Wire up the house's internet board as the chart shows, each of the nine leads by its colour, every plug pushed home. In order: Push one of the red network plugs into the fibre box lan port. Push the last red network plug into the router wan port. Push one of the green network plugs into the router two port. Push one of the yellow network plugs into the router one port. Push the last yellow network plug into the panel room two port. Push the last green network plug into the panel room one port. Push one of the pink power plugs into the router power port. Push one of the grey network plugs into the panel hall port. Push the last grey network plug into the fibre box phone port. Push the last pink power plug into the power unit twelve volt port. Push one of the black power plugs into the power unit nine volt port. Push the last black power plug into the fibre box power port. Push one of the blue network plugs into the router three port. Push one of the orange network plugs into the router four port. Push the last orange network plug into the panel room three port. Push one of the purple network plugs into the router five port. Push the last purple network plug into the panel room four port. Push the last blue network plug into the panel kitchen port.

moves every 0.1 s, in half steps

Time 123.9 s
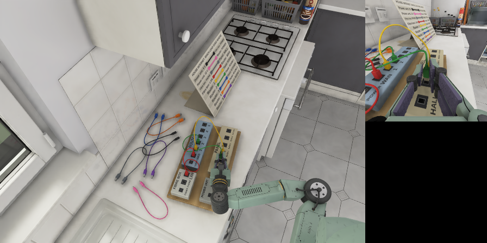C552 R529775411511526596599500489014e613755358

hold
hold
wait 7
R499504497506502502500e497492501
R500508496509502503500e494484500
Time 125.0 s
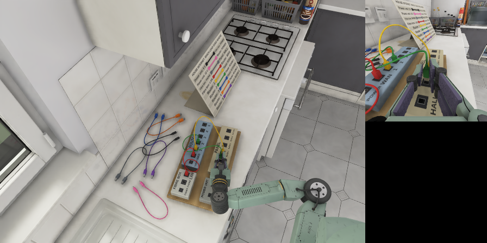C552 R529775411511525596599501489014e612754358

R500512496e496482499
R501514498e499482497
R500512500e494482498
R500512500e496484499
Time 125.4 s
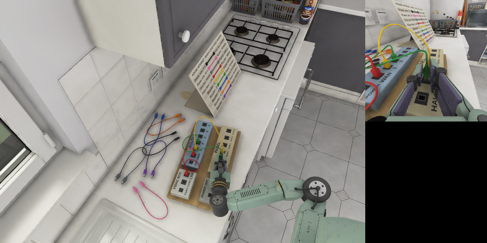C552 R529778410511522597599502488014e611750357

R500510500e498490499
hold
hold
R499516502494500500500e503498499
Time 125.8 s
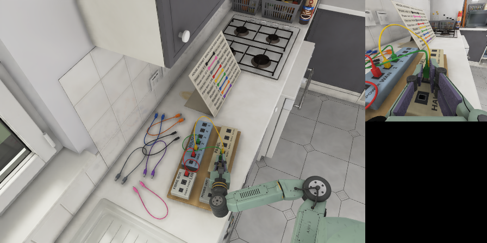C552 R529778410511521597599502488014e611749357

R501522503493500502500e499492497
R501530503491500501500e499490497
R500534504489500500500e499492497
R499532504489500500500e498498499
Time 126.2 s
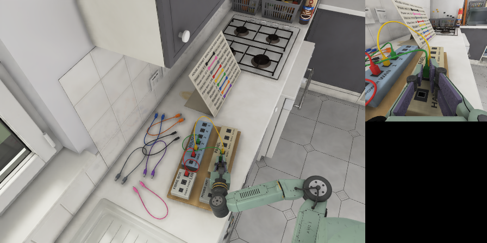C552 R529781410511524596599503488013e610746357

hold
hold
hold
R499508502497500501500
R500502500500500500513
